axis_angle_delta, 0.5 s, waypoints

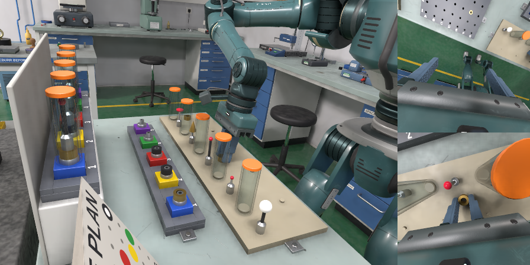R 410 -167 879, 17 -3 -98, -15 -99 0, 23. L 370 251 1159, 0 0 -100, 0 -100 0, 110. Base. Camera 794 304 1213, -49 -76 -42, -86 51 8

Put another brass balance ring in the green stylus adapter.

right position: 0.5 -0.4 4.4; gripper: 1.9
left position: 0.0 0.0 0.0
base: 0.0 0.0 0.1
